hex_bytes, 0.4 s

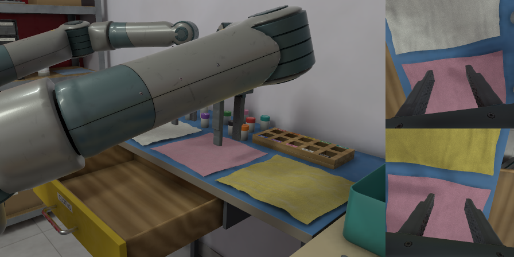R 96 298 855, -1 100 0, -77 -1 -64, 59. L -23 296 1030, 0 100 0, 77 1 63, 62. Base. Camera 1155, 0 30 95, 100 -1 0

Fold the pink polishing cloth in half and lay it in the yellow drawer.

80778681C80080080089F7B681B832800800800848800800800
